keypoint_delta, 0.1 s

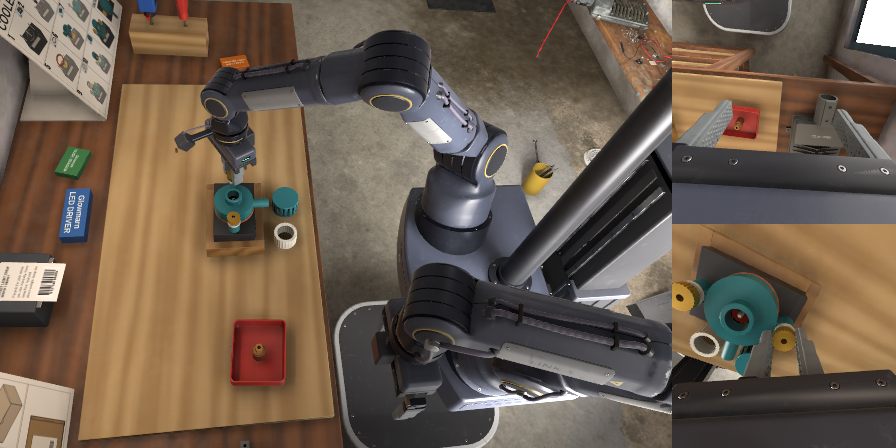R -102 887 659, 1 100 0, -60 1 80, 23. L 170 714 216, 0 100 0, 12 0 -99, 110. Base. Camera 1013, 11 84 53, 99 -12 0

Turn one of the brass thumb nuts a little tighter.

R500501500507499491495500509 L500500500 B500500500
